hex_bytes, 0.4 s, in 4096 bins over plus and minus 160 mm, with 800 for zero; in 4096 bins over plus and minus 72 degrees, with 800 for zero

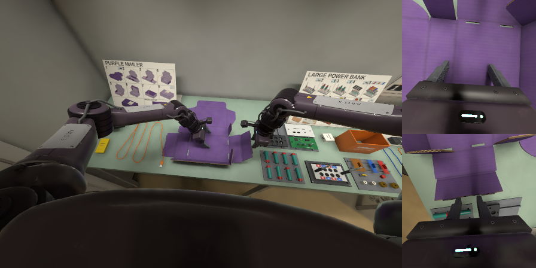R 264 593 312, 2 100 5, 13 -5 99, 34. L 43 677 379, 53 84 -5, -9 0 -100, 89. Base. Head 6 58. Camera 695, 0 85 52, 100 0 0

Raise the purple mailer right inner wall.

B367F76CE8418007C1B0E7FB8007FD8008008002E9800800800800800
